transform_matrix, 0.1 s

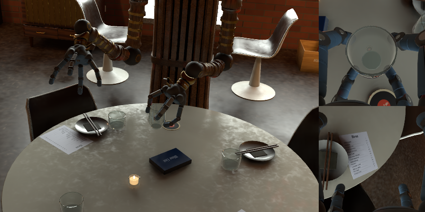R 618 -431 979, 74 8 -67, 8 -100 -3, 195, tips 0 -110 179, 109 0 179, 0 109 179, -109 0 179. L 597 -50 833, 53 -51 -68, -15 -84 52, 85, tips 0 52 178, 52 -1 178, 0 -52 179, -51 0 179. Camera 2364 154 1852, -87 -10 -48, -14 99 5
right matrix: 0.668 0.076 0.740 0.618 0.028 -0.997 0.077 -0.431 0.743 -0.031 -0.668 0.979; gripper: 0.195; thumb: 0.000 -0.110 0.179; index: 0.109 0.000 0.179; middle: 0.000 0.109 0.179; ring: -0.109 0.000 0.179
left matrix: 0.838 -0.149 0.526 0.597 0.170 -0.843 -0.510 -0.050 0.519 0.517 -0.681 0.833; gripper: 0.085; thumb: 0.000 0.052 0.178; index: 0.052 -0.001 0.178; middle: 0.000 -0.052 0.179; ring: -0.051 0.000 0.179

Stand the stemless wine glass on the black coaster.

right matrix: 0.669 0.075 0.740 0.617 0.028 -0.997 0.076 -0.431 0.743 -0.030 -0.669 0.979
left matrix: 0.840 -0.148 0.522 0.553 0.169 -0.843 -0.510 -0.025 0.516 0.516 -0.683 0.831; gripper: 0.070; thumb: 0.000 0.040 0.175; index: 0.034 0.002 0.173; middle: -0.001 -0.034 0.174; ring: -0.034 -0.001 0.174
